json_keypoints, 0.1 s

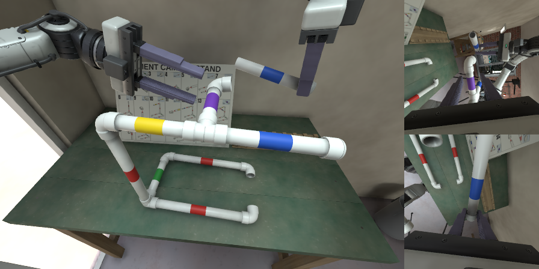R 447 -307 364, 5 -26 -96, 76 -62 21, 32. L 452 -50 381, -33 -89 -30, -15 -26 95, 52. Base. Head -10 44. Camera 151 -15 536, 71 -12 -69, -17 -98 0
{"right": {"points": [441.7, -275.2, 479.6, 427.7, -290.6, 358.5, 467.1, -323.0, 369.3]}, "left": {"points": [492.4, 57.7, 416.5, 447.1, -59.1, 415.0, 457.9, -40.1, 346.3]}, "base": [0.0, 0.0, 0.000], "head": [-0.174, 0.767]}

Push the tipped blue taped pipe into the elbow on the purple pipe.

{"right": {"points": [415.0, -274.6, 476.5, 406.3, -305.7, 359.0, 441.3, -326.9, 369.6]}, "left": {"points": [512.1, 62.7, 389.3, 467.2, -52.8, 407.7, 474.6, -44.5, 336.5]}, "base": [0.1, 0.0, 0.000]}
